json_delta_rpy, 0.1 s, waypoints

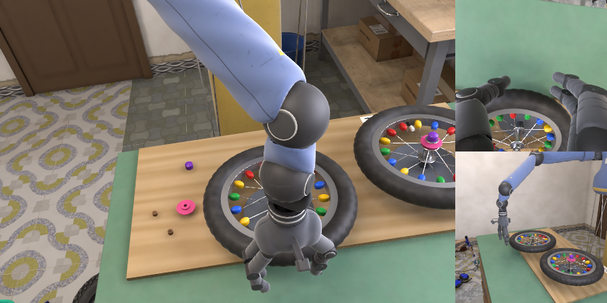R 973 -186 105, -1 0 -100, -8 -100 0, 80, tips 0 -52 176, 15 50 178, -15 50 178. Camera 1359 -313 789, -74 9 -67, 22 97 -11

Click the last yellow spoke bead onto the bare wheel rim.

{"arm": {"position": {"x": -0.7, "y": 0.8, "z": -19.0}, "rotation": {"roll": -0.1, "pitch": -0.4, "yaw": 0.0}, "thumb": {"thumb_x": 0.0, "thumb_y": -0.1, "thumb_z": -0.1}, "index": {"index_x": 0.0, "index_y": -0.2, "index_z": 0.9}, "middle": {"middle_x": 0.0, "middle_y": -0.1, "middle_z": 0.2}}}
